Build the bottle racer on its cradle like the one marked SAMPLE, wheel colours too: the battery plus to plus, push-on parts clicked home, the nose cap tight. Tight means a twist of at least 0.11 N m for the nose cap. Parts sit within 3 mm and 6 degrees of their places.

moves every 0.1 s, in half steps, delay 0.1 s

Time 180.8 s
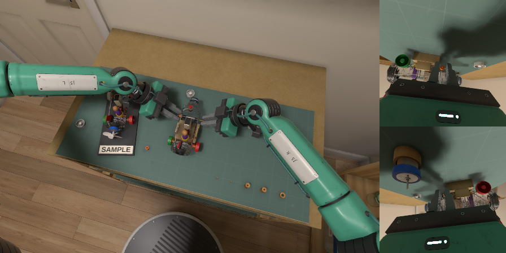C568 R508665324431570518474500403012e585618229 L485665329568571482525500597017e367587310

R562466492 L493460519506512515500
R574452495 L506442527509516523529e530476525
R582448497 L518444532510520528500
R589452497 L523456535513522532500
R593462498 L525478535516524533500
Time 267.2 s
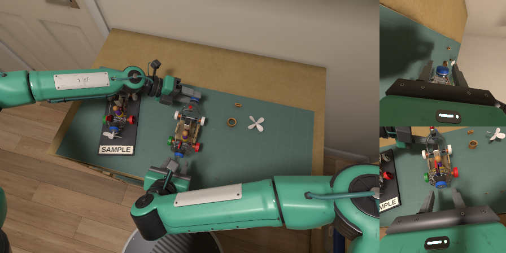C568 R486657287519570568597500474042e562583253 L501659342589546496546412489047e372599310

R517432495487522504540e521482494
R527420507483526507500e526478490
R531418512482530509500
R531426514482532509500
R531440514482532511500
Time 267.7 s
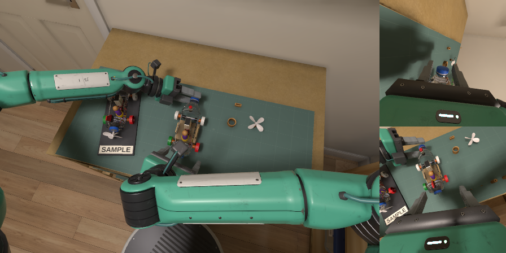C568 R491640287527579555589501455082e567577251 L501659342589546496546412489047e372599310

R538466516481536514500
R543490521478542517500e526504488
R546506522479544521500e526496488
R546514522481546522500e527512486
R546516522482546524500e532532482 L499498496502500508500e506494505
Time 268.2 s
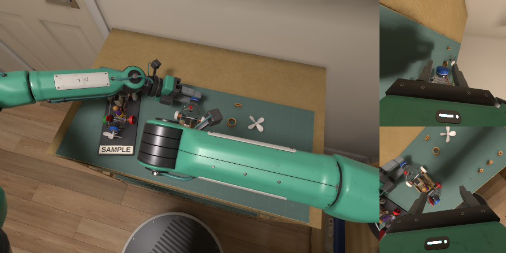C568 R502633293529592527568501426082e573576248 L501659342589546496546412489047e372599310

R546518522484546525500 L499498496506500519500e510478512
R545520520487544527500 L501500496508502533500e521466523
R545518518491542527500 L501498498510502541500
R545518520493542527500 L499500498511500547500e536466529
R545518520494544529500 L498502499513498552500
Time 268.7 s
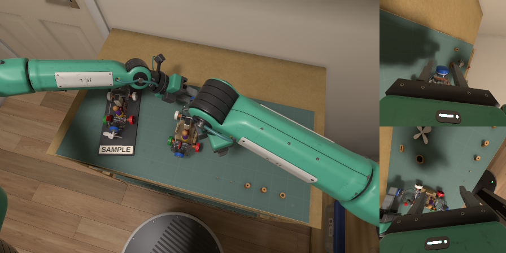C568 R514638299511599504530501405082e583585242 L501659342577564498563424484047e375592314

R544518523496544530500 L496500499514498554500
R546518522501546531500 L496498501513498552500
R548520522503546530500 L498500499513500552500
R548520522504544530500 L498500499513500552500
R546518522509544531500 L498496499513500551500
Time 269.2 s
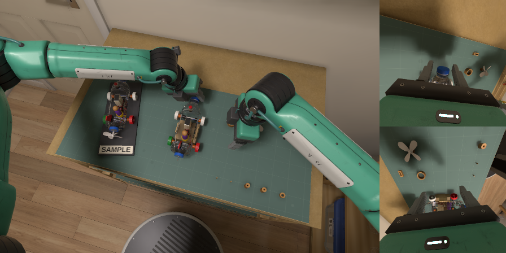C568 R527644306483599503488501401082e594597232 L500660342537592508591465478047e390587323

R545518520511546530500 L497492497511500545500
R545518520512546528500 L497494497509500531500
R544518523514546527500 L499500496504500515500
R544518523518546526500 L499502496502500506500
R545518520519546524500
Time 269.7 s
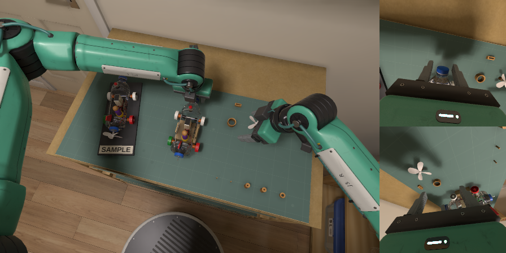C568 R540650313463589524446500416082e603609217 L499659342505598517597499477047e405583328

R545518520521544523500 L499498498
R546518522525544520500
R539516518521538515500
R528510511515528510500
R514504504508516506500
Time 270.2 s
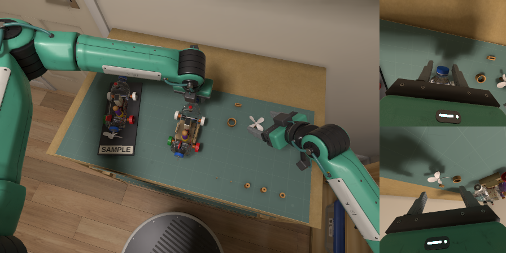C568 R553655319464573558416501446082e607621202 L499660342504598517597500477047e406584328

R504502501
R500498500
R499498498502500499500
hold
L499498496500500500492
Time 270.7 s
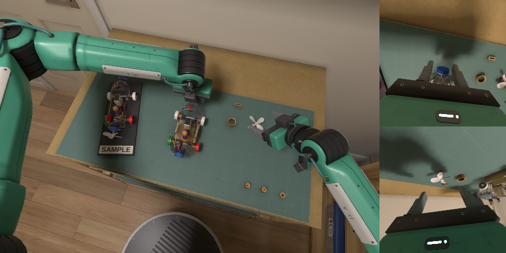C568 R554656320465571562413501450082e606623199 L499660342504598517597500477047e406584328

R498504501 L501498496
R497514503 L503498497500502500496
R493528506
R491536511 L503498497500500500464
R491536511
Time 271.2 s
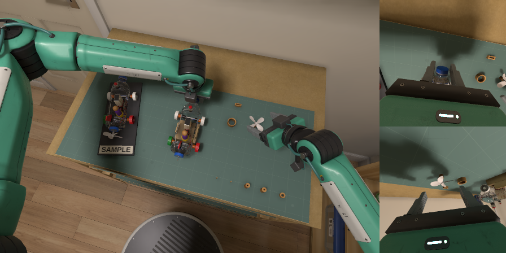C568 R553661321465571562413501450082e605624200 L500660342505599516597500476029e406584328

R492530509498498501500
R495520504
R496510501
hold
hold
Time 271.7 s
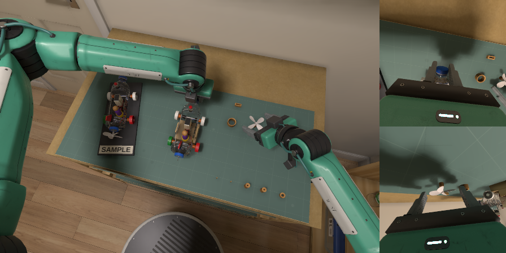C568 R551667324465571561414500449082e602627202 L500660342505599516597500476029e406584328

R499498498502500499460
R501498498502500499460
R501498496500500500460
R501498496500502500490
R501498496500502500490
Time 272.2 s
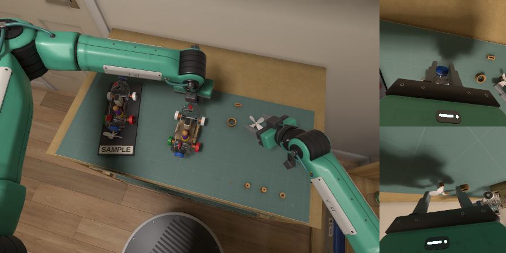C568 R551667324465571561414501449064e602627202 L500660342505599516597500476029e406584328

R501498496500500500490
L499498498
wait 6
L501498498
hold
hold
R501488496
R501478496
R501464496500498500500
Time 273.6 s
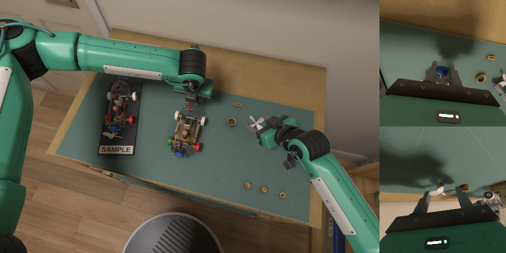C568 R551667324465571561413501450063e602627202 L500660342504599516597500476029e406584328

R498456494498496499500
R496456487490484495500
R495464476485472490500 L499498498500500500500
R489472468481462485500
R481476464480456481500
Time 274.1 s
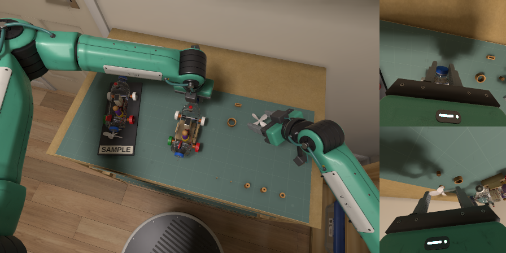C568 R551657321461576552420500440063e605620205 L500660342505599516597500475029e406584328

R477476463479454477500
R473478464480454475500
R469478465482454474500
R467476466484454473500
R463476467488454472500 L501498498
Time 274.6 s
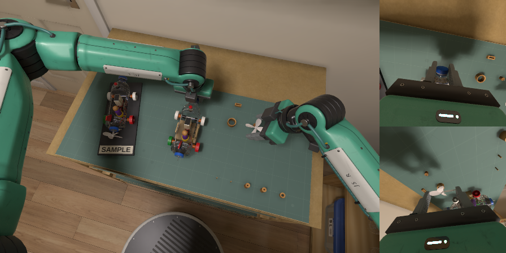C568 R544651312464591520452501412063e604607217 L500660342505599516597500475029e406584328

R460476468492454471500
R458478469494454471500
R458478469495454468500
R456476469499454469500
R452476470502454470500
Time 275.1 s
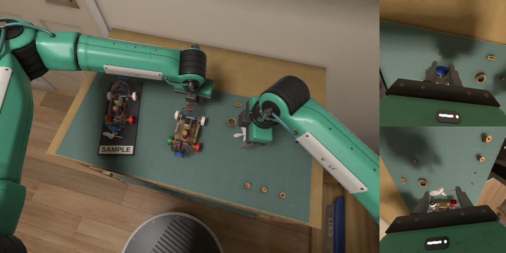C568 R533645304487599501494500400063e597596229 L500660342504599516597500475029e407584328

R450478471504454470500
R450478471506456469500
R448476471508456471500
R446476472511454474500
R444476471516454475500
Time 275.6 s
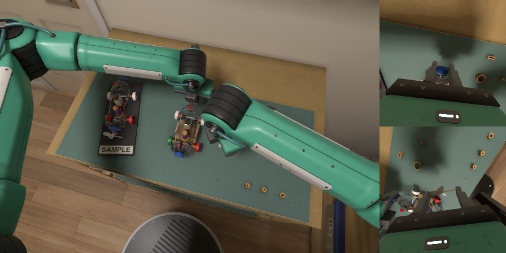C568 R519639297515599506537500407063e587584240 L500660342504599516597500475029e407584328

R444478471518454474500
R444478472518454476500
R442478473521456479500
R442486473524454481500
R442502471524454483500
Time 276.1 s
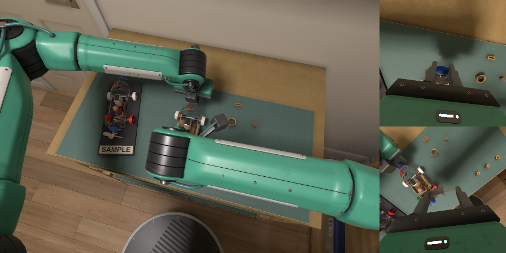C568 R503633290529590532573501432063e576573247 L500660342505599516597500475029e407584328

R445532474523458485500e459504518 Le506502500
R449564475523462487500e460526520
R457588479521466492500
R464594483517472495500
R475578484512480497500
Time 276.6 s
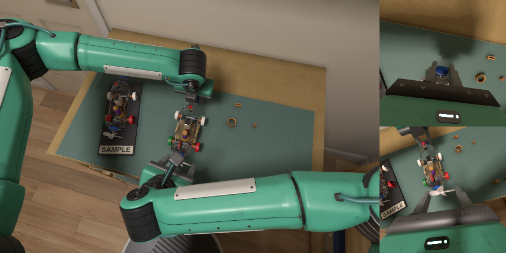C568 R489645284523576561593500464063e564575253 L500660342504599516597500475029e407584328

R484554488508486498500
R491528492
hold
hold
hold
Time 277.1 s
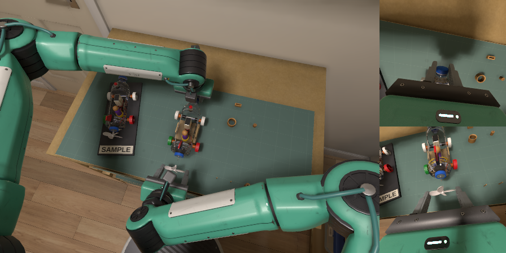C568 R484658282517571568597500475063e558582254 L500660342504599516597500475029e407584328

R502498501
R504498507
R505498511
R505498511502500499500
R505498509
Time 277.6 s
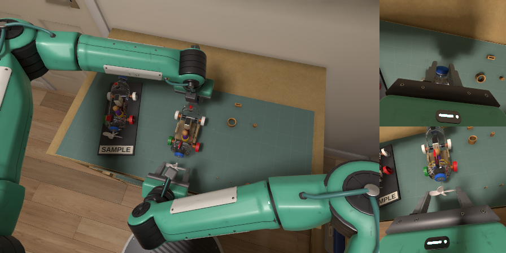C568 R485658284518571568597500475063e559581254 L500660342504599516597500475029e407584328

R502498506
R502498506
R501498504
R502498501
R502498501
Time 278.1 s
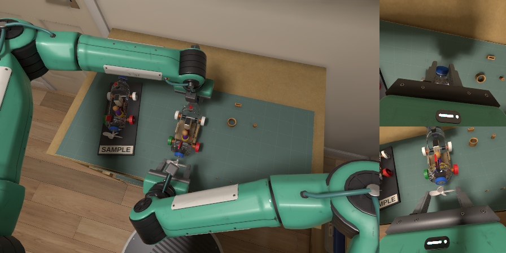C568 R486658286518571569597500475063e559581254 L500660342504599516597500475029e407584328

hold
hold
hold
R503498503502502499500 L500500492500500500500
R507498510 L498500486498500501500
R508498514502502499500 L499502482496502501500
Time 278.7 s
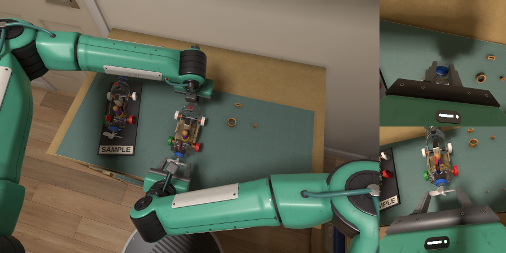C568 R486658288518570569597500475063e559580254 L500660342504599517597500476029e407584328

R509498518504502499500 L498502478494502502500
R512498519 L497502476
hold
R511496518506504498500
hold
hold
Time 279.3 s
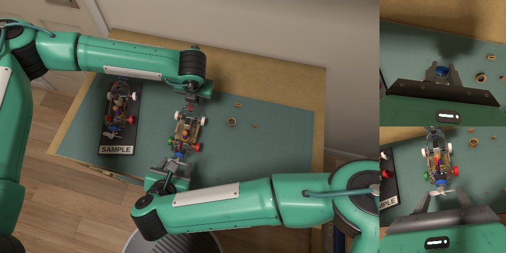C568 R486658288518571568597500475063e560580254 L500660342504598517597500475029e407584328

R508498512504502499500 L499502482
R507498508 L500500485496500501500e507494502
R503498503502502499500 L500498492500500500500
R502498499500500500500 L501498496500500500500
R501498498 L499498498
hold
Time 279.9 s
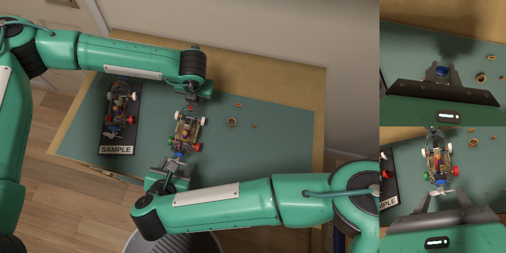C568 R486658288518571568597500475063e560580254 L500660342504599517597500475029e407583328

hold
hold
R501498498500502500517 L501498498500500500519
hold
R499498498500500500500
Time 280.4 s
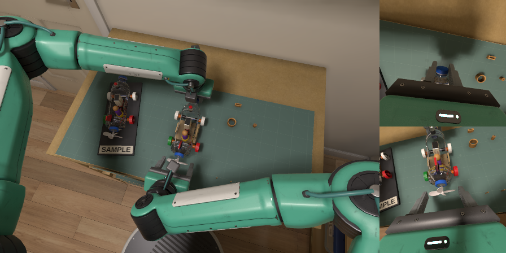C568 R486658288518571568597500474080e560580254 L500660342504599516597500476039e407583328

hold
R498496492
R497494484
R497490476
R497484468
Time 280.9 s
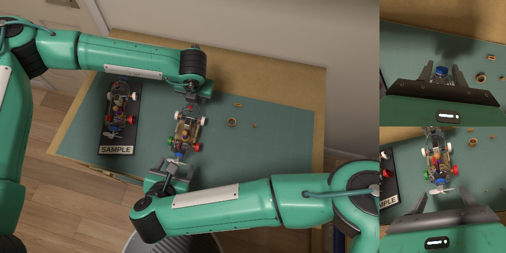C568 R486658286518571568597500475080e560580254 L500660342504599516597500476048e407583328

R509470466494506502500
R532452472488514503500e540486486
R549446482483518505460
R555450490481520507460
R549466496483520507460
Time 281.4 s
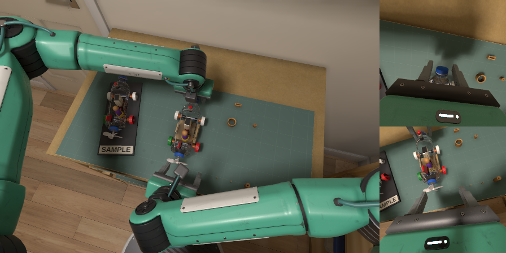C568 R493647280522578559594500465070e567577251 L500660342504599516597500476048e407583328

R537486498485518506460
R531500499483518507478
R534506501482520509500
R540510503477528515500
R547516505471536521500
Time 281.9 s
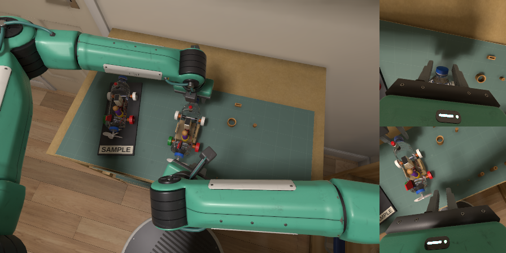C568 R503645280524588540585500448018e578576246 L500660342504599516597500476048e407583328

R545518510468542526500
R537520512469544530500
R529522513472544533500
R520522517475544534500
R512522519476544538500
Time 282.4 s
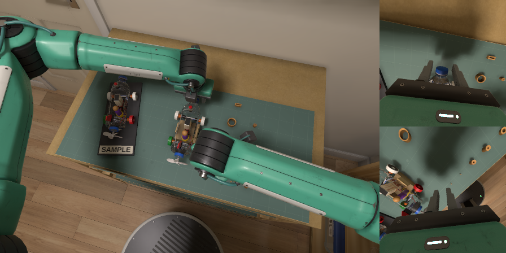C568 R513651283510599509561501421018e590586237 L500660342504599516597500476048e407583328

R504522522480544539500
R498522521484544540500
R492520523487544543500
R489520526492544544500
R485522527496544545500
